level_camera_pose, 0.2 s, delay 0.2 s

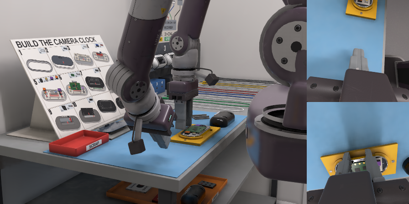R 84 277 1049, 0 100 0, 47 0 88, 31. L 24 263 842, 32 71 63, 89 1 -46, 0. Base. Camera 1089, 0 20 98, 100 0 0
R521569512500600500547500588031 L506566460532571563589501454000 B500500500

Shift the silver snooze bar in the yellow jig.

R521570512499600500547500588022
